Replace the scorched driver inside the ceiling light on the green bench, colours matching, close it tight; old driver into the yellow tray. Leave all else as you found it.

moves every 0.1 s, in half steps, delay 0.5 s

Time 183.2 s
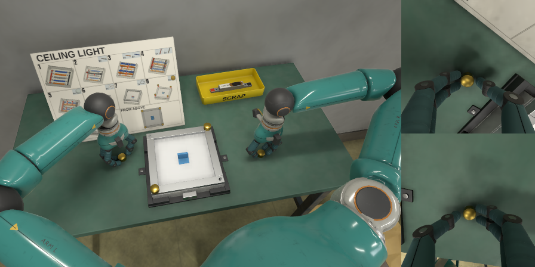C554 R551677366500600500591500543025t500479645i512521647m488521647e625608368 L440678360500600500574500568025t500522645i512480647m488480646e410611292

Rt500512495i500492497m500492497 Lt500496499i500504499m500501500
Rt500517492i500489495m500489495 Lt500489496i500508497m500504498
Rt500516493 Lt500488496i500508497
Ri500488496m500488496 Lt500489496i500509497m500507497
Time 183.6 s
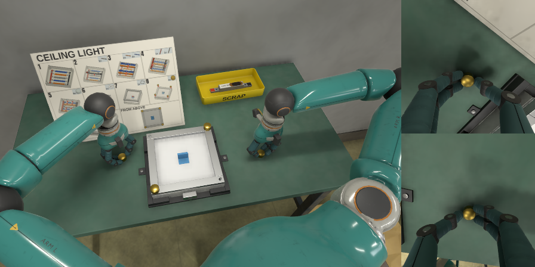C554 R551677365500600500591500543018t500482646i512517647m488517647e625608368 L440678360500600500574500568018t500519646i512483647m488484647e410611292

Rt500515494 Lt500489496i500510497m500508497
hold
Lt500489496i500510496
R500498500501496498500 L500498500500494500500t500488496m500508497
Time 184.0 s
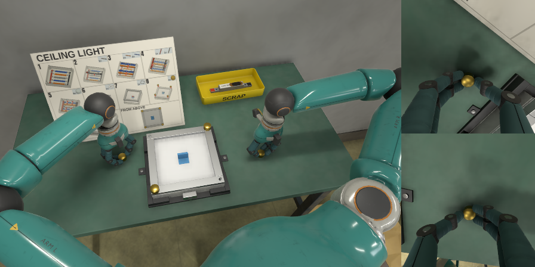C554 R551677366500600500591500543015t500484645i512516646m488516646e625608368 L440678360500600500574500568016t500518645i512484647m488485647e410611292

R500484500501472498500 L500484500500472500500i500511496m500509497
R500468500500444500500 L500468500500448500500
R500454500497422501500 L500454500500426500500t500487495m500509496
R500444500498408499500 L500446500500410500500
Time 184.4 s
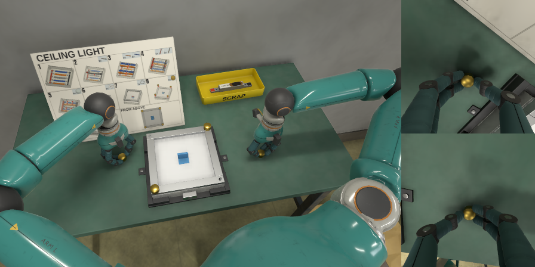C554 R551677366500600500591500543015t500484645i512516646m488516647e625608368 L440678360500600500574500568016t500518645i512484647m488485646e410611292

R498440499500402500500e500480494 L500442500501406498500t500485494i500512495m500510496e508468495
R498442499500400500500e498480495 L500444500501404498500i500513495m500511496e509468493
R493446495498400499500e491486501 L506448502500404500500e513470501
R485452488498398499500e481488506 L511456504498404499500e515472506
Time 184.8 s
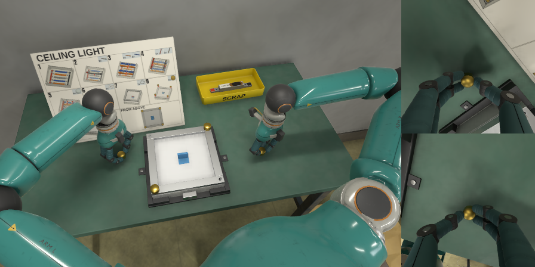C554 R551672365500600500574500567014t500484645i512515646m488516647e625607368 L440674360500600500552500585015t500518645i512484647m488486646e410609292

R474460479498398499500e470486512 L515462510498404499500
R462470471500402500500 L521470512498404499500
R446482456500400500500 L530478518501404498500
R433494445499400497500 L536486522501404498500
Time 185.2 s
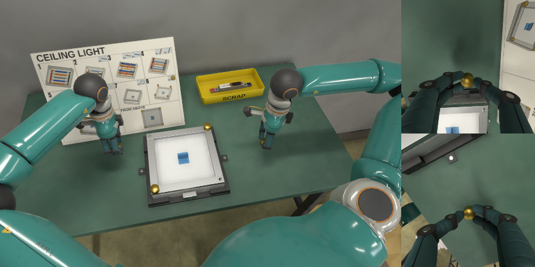C554 R551659365500600500511500599014t500484645i512515646m488516647e625603367 L440661360500600501484499599015t500517645i512485646m488486646e412603291

R425500437499404497500e401492531 L541492526500404500500
R423500437498404499500e395492522 L543498527500404500500
R425500437497404501500e394498515 L548498527501402498500
R428500441499408502500e397502508 L548500527501404498500
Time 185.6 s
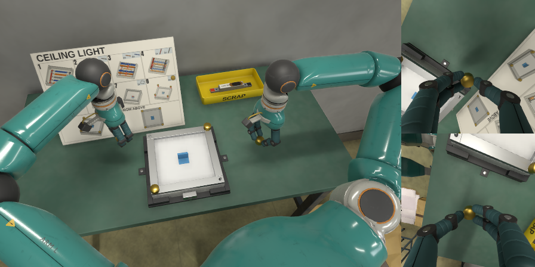C554 R542651358500600500431500573014t500484645i512515646m488516647e615601371 L445653363500600500417500556015t500517645i512485646m488486646e416596294

R443500453500428500500e416502502 L542500524501418498500
R460500465500448500500 L533500519500434500500
R479500483499474502500 L517498511500462500500
R493502495499492502500 L505500504500486500500
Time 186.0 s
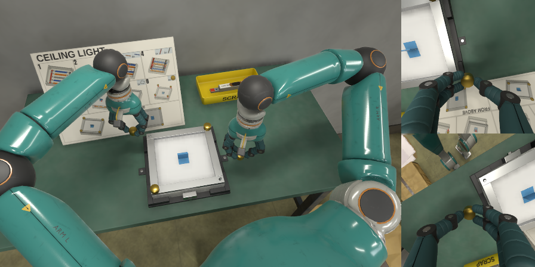C554 R525651344501600500400501508014t500484645i512515646m488515647e591600376 L455652369500600500401500486015t500517645i512485646m488486646e423593301

hold
hold
hold
hold
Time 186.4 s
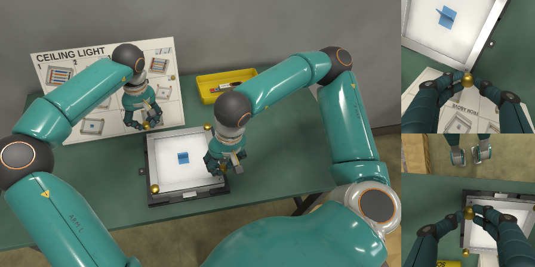C554 R516651337500600500405500468014t500484645i512515646m488515647e579600377 L462652373500600500418500443015t500517645i512485646m488486646e429591305

R502516501498498499500 L500518500500496500500
R502534501498494499500 L500536500500494500500
R501546503500492500500 L498546499500494500500
R502544501 L498544499501494498500
R500532500500498500500 L500532500
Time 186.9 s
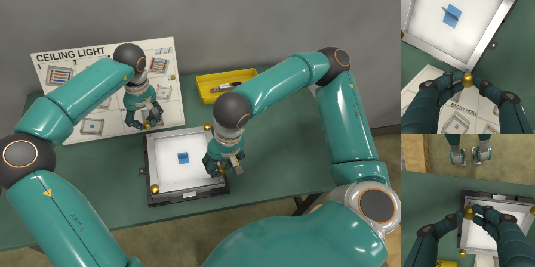C554 R516651337500600500405500467014t500484645i512515646m488515647e578600377 L462652373500600500419500441015t500517645i512485646m488486646e429591306

R500520500e497504501 L500520500e503502503
R500512500 L500512500
R500510500 L501510498
hold
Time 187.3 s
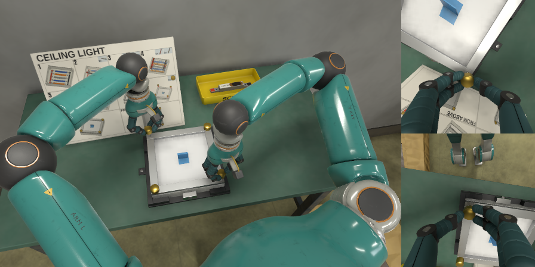C554 R516660337500600500407500463014t500484645i512515646m488515647e577606378 L462661373500600500422500437015t500517645i512485646m488486646e428594306

hold
hold
R499504497500504500500 L501500498499504502500
R499504497500508500500i500488495m500488495 L499500497499508502500
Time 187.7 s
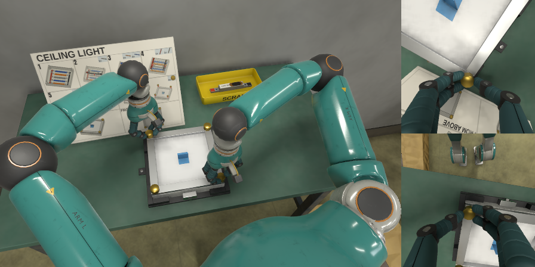C554 R516663337500600500407500463014t500484645i512515647m488516647e577607379 L462664373500600500422501437015t500517645i512485646m488486646e428594307

R499504497500512500500 L499500497500514500500
R499504497500524500500 L498500499500524500500
R499504497500556500500 L500500500500556500500
R499504497499590502500e504484495 L500500500499590502500
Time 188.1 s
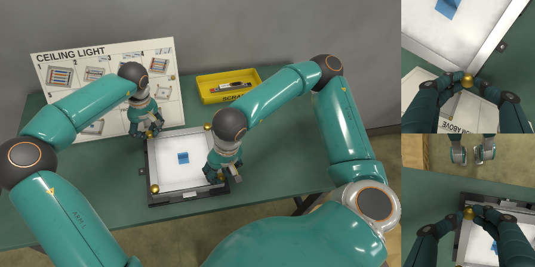C554 R516663337500600500407500464014t500484645i512515647m488516647e577607379 L462665373500600500422500438015t500517645i512485646m488486646e428595307

R499504497501608503500 L498500499499606502500
R499504497502612501500e503474493 L498500499499610502500
R499504497500612500500 L498500499500610500500
R499504497501612503500 L500502500500612500500
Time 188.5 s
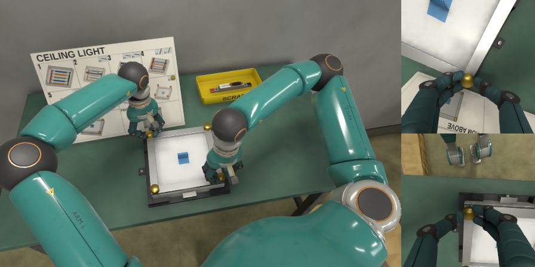C554 R516663337500600500401500486014t500484645i512515646m488516646e577606378 L462665373500600501409500458015t500517645i512485646m488486646e427596307

R499504497502612501500e504476491 L500502500499610502500e497510503
R499504497502612501500 L500500500501608503500
R498504499502610501500 L500500500502608501500
R500504500501610503500e504478491 L500502500500610500500
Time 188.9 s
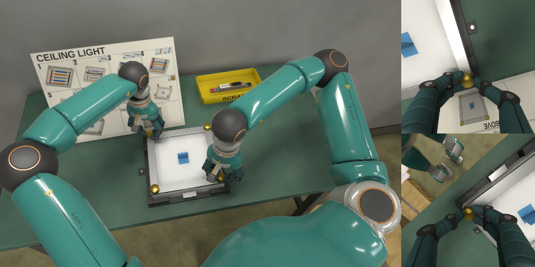C554 R516663336500600500416500554014t500484645i512515646m488516646e578602377 L462665373500600500404500527015t500517645i512485646m488485646e426599307

R500504500502612501500 L501502498499612502500
R500504500500612500500e501474487 L501500498501612503500
R500504500500612500500 L501502498500610500500
R500502500502612501500e501472485 L501502498500610500500
